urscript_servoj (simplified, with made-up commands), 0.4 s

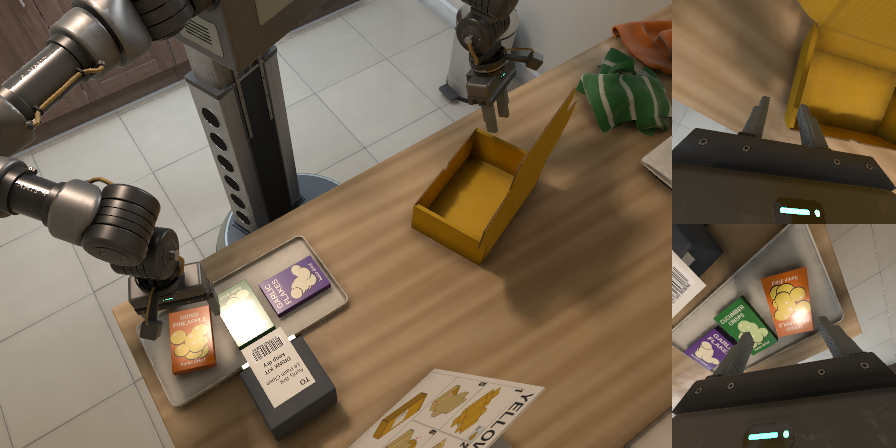R joints 109 89 -122 118 -78 -6 -22, 316 -545 961, 0 0 -100, -64 -77 0, 90. L joints 97 18 -114 113 -69 -22 6, 520 142 968, 34 1 -94, 4 -100 0, 40. Torso joints 816. Base. Camera 789 -677 1825, -37 41 -83, 79 61 -5
right: servoj([1.8984, 1.5544, -2.1244, 2.0624, -1.3645, -0.0997, -0.3828])
right: rq_move(46)
left: servoj([1.6904, 0.3179, -1.9921, 1.9759, -1.2091, -0.3884, 0.0992])
left: rq_move(162)
set_torso([0.816])
set_base([0.000, 0.000, 0.0000])

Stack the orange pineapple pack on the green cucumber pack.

right: servoj([1.7284, 1.5128, -2.2155, 1.9412, -1.1056, -0.1602, -0.4918])
left: servoj([1.6899, 0.3189, -1.9922, 1.9760, -1.2083, -0.3889, 0.0979])
set_base([0.000, 0.000, -0.0001])
